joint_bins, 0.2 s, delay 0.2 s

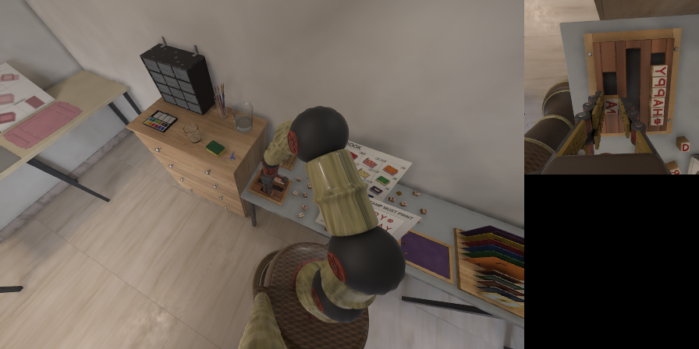R joints -25 17 42 96 0 25 -45, 478 212 69, 0 0 -100, 94 -34 0, 25. Torso joints 285. Base. Camera 44 203 960, 50 6 -86, 12 -99 0

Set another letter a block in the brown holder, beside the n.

128 130 129 127 128 126 128 39 128 128 128 128
